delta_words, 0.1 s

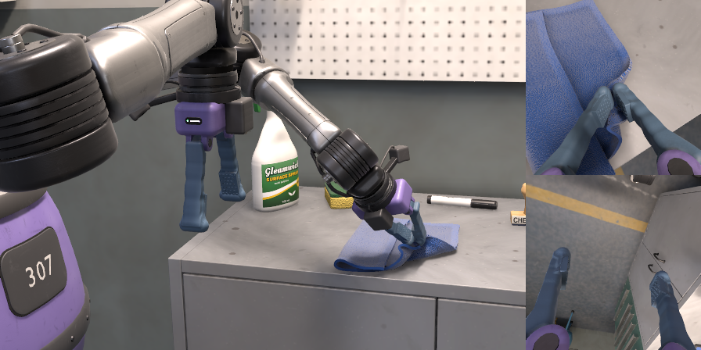R -63 264 869, 0 100 0, 32 0 95, 100. L 230 441 1244, 55 73 41, 79 -29 -54, 2. Camera 485, -1 26 97, 100 3 0

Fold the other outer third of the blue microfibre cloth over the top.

R right 0 L left 19 up 9 away 22 cw 3 tipright 4 open 2
